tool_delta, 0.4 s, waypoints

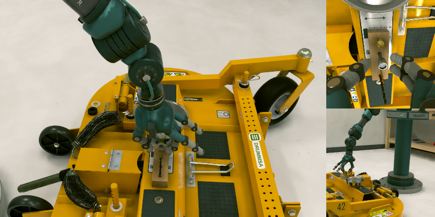R 7 629 588, 14 99 1, 99 -14 -4, 31, tips 0 -27 145, 35 103 129, 12 23 146, -12 23 146, -35 103 129. Camera 910, 2 65 76, 100 -3 0

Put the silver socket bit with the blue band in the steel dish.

R500500501500500499487t500510497i500497503m500493499r500493499l500497503
